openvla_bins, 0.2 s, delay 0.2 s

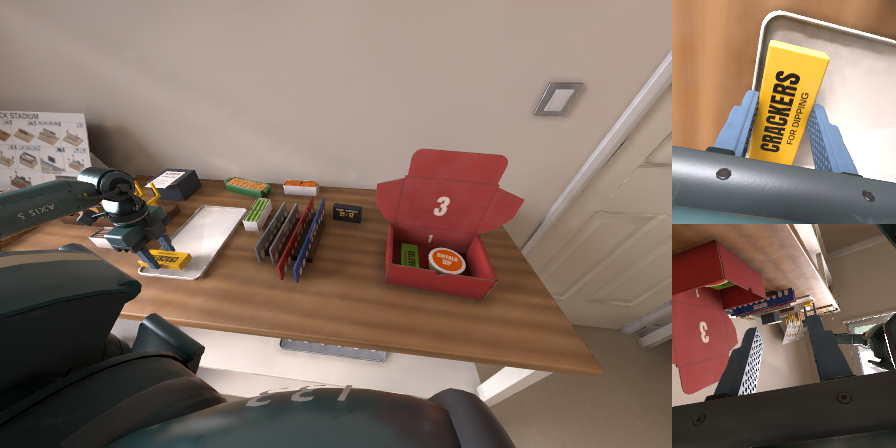R 466 127 271, -81 20 55, -35 60 -72, 40. L -440 82 566, -1 76 65, 12 -64 76, 44. Base. Head 27 40. Camera 475, 0 -77 -64

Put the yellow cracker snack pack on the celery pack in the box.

128 128 128 128 128 128 94 128 128 127 128 128 128 97 128 128 128 128 128
